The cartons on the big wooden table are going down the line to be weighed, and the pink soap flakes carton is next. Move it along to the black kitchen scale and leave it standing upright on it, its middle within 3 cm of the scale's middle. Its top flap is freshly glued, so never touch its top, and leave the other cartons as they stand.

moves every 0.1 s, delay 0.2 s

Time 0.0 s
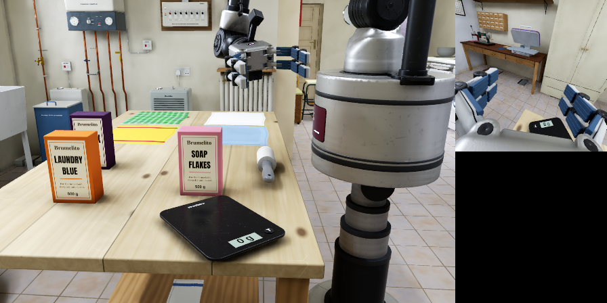C517 R521522436535516408406512467120e522433499

hold
R499501501501500501500
R498501502503500504500
R496503505506500509500
R494505509510499514500
R492507512513498518500
R490507513516498522500
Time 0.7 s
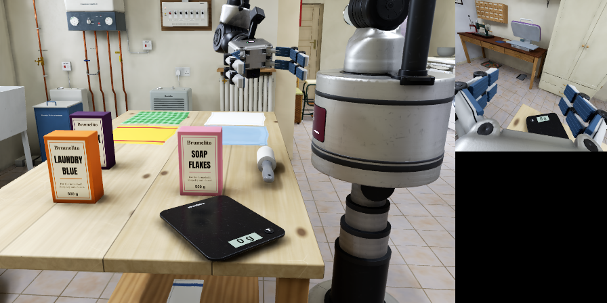C517 R520523437533525409406506467120e524430499

R489508514517497524500
R489508515518496524500
R488509515518495523500
R487509515518494523500
R488510515518493523500
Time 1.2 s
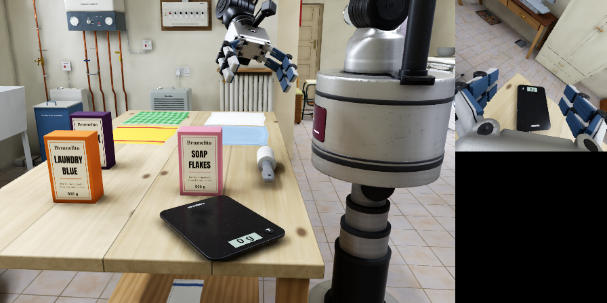C517 R514527444521559422411478460120e538418501

R488510516519493522500
R487510516519492522500
R487510516519491521500
R487510516519491521500
R486511516520490521500
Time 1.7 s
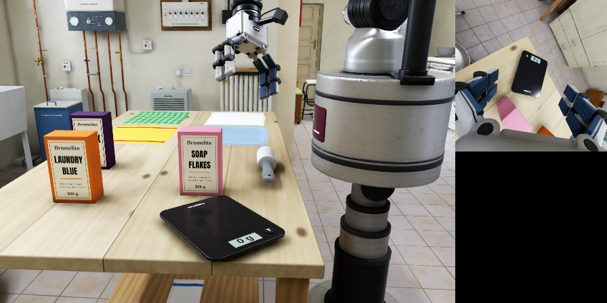C517 R507532452499584446431461439120e551410499

R486512516520489520500
R486512516520489519500
R487513516520488518500
R487515515520487517500
R487516514521487516500
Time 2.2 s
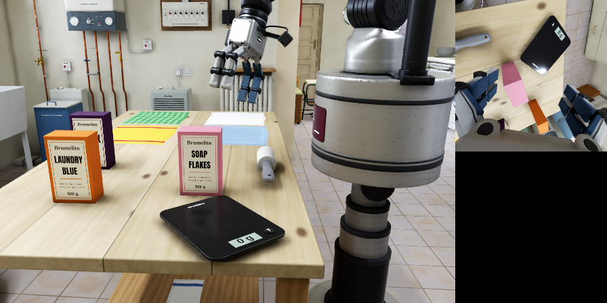C517 R500538460474593474459465415120e556408495

R486517513521487516500
R489518511520487514500
R491516507517488512500
R494513504512491508500
R497509502508494505500
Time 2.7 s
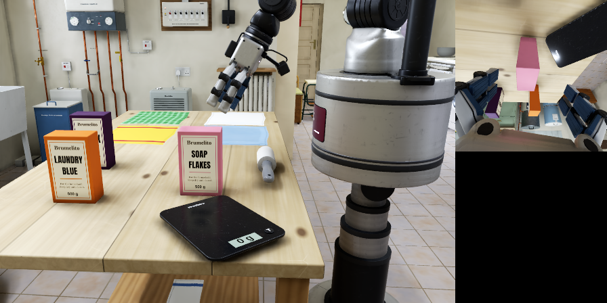C517 R493545467451587497489490401120e551412486

R499505501504497503500
R500502501502499501500
hold
R500501500500500500500
hold
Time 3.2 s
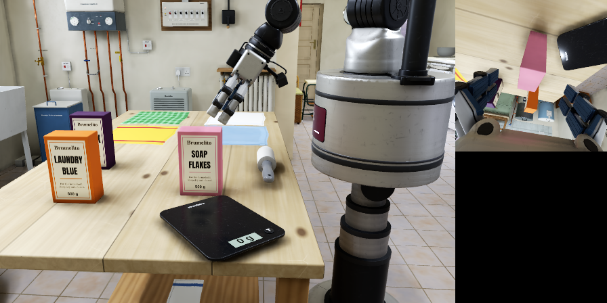C517 R491548468445584502497500400120e547416480

hold
R499501500500500500460
R496509501
R491518502
R485532502
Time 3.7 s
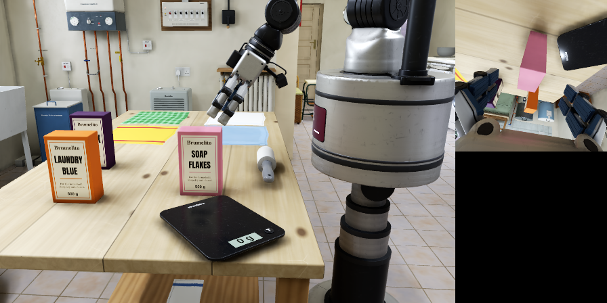C517 R491549467445583502497500400118e547417480

R481540502500501500500
R483541502
R486535501
R491524501
R494515501
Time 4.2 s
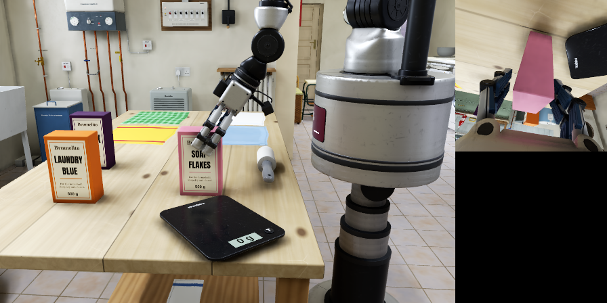C517 R483568468445584502496500400080e531433474

R497506500
hold
hold
hold
R500500500500500500466
hold
